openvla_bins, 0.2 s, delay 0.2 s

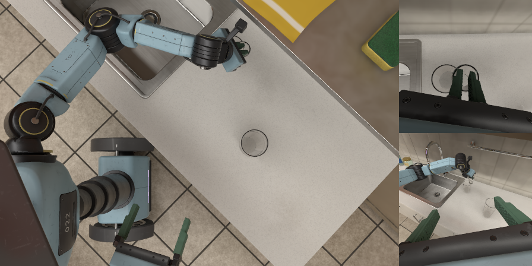R -85 180 685, 30 -82 49, 95 19 -27, 110. L 129 -251 966, 54 -23 81, 47 88 -7, 12. Camera 1112, 0 -8 -100

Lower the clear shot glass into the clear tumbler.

128 128 128 128 128 128 255 125 123 149 128 128 128 37
